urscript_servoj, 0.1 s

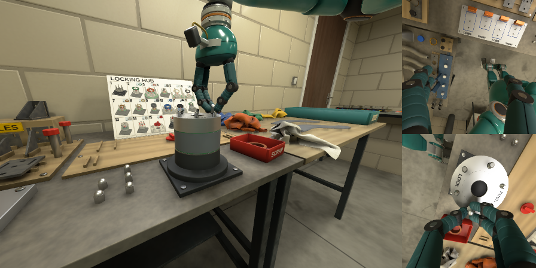R joints 101 92 -66 124 107 -92 42, 395 -285 999, 0 0 -100, 97 26 0, 1, tips 0 -10 145, 12 9 146, -12 7 146. L joints 28 135 19 85 -44 114 -72, 338 403 1263, 0 0 -100, 0 -100 0, 126, tips 0 75 145, 12 -74 147, -12 -74 147. Torso joints 432. Base. Head -40 15. Camera 174 -60 1016, 74 -62 -26, -64 -77 0
servoj([1.7679, 1.6064, -1.1525, 2.1633, 1.8632, -1.5985, 0.7289]) # right
rq_move(254) # right
set_thumb([0.000, -0.010, 0.145]) # right
set_index([0.012, 0.009, 0.146]) # right
set_middle([-0.012, 0.007, 0.146]) # right
servoj([0.4858, 2.3585, 0.3304, 1.4768, -0.7685, 1.9890, -1.2576]) # left
rq_move(0) # left
set_thumb([0.000, 0.075, 0.145]) # left
set_index([0.012, -0.074, 0.147]) # left
set_middle([-0.012, -0.074, 0.147]) # left
set_torso([0.432])
set_base([0.000, 0.000, 0.0000])
set_head([-0.6977, 0.2618])

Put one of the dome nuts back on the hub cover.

servoj([1.7724, 1.6007, -1.1575, 2.1635, 1.8631, -1.5943, 1.2320]) # right
rq_move(255) # right
set_thumb([0.000, -0.001, 0.141]) # right
set_index([0.012, 0.003, 0.143]) # right
set_middle([-0.012, 0.001, 0.143]) # right
servoj([0.4837, 2.3589, 0.3305, 1.4760, -0.7686, 1.9874, -1.2586]) # left
